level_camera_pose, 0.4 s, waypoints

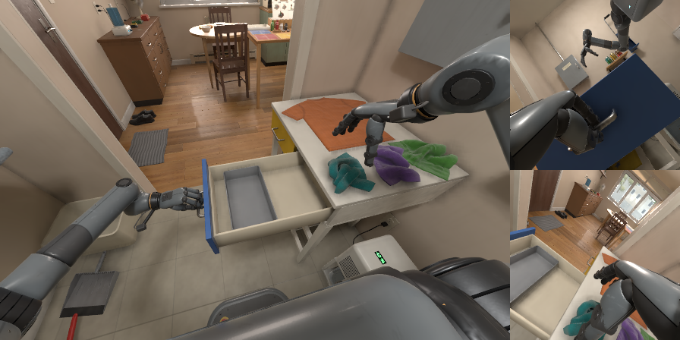R 246 278 328, -1 100 0, -25 0 97, 96, tips 17 -13 122, 29 106 123, 6 107 125, -18 107 121. L -220 593 334, 68 72 14, -71 69 -15, 0, tips 17 -37 123, 24 -53 125, 6 -53 124, -13 -54 121. Base. Head -14 49. Camera 1293, 0 75 66, 100 0 0
R561569332499600500475500597096t500500500i500500500m500500500r500500500 L445648334568572514429569485000t500500500i500500500m500500500r500500500 B500500500 E500500

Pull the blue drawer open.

R561569332500600500475500597096 L442648333567572514429569485000t505473488i498527486m500503499r500506498
